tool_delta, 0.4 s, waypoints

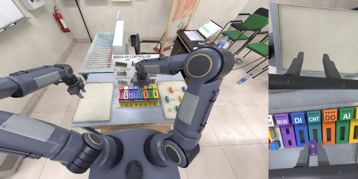R 50 567 408, 0 100 0, 100 0 3, 15. L -374 549 353, 0 100 0, -3 0 100, 42. Base. Head -2 54. Camera 729, 0 81 58, 100 0 0

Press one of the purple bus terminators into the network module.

R523424528501500500485 L501500500
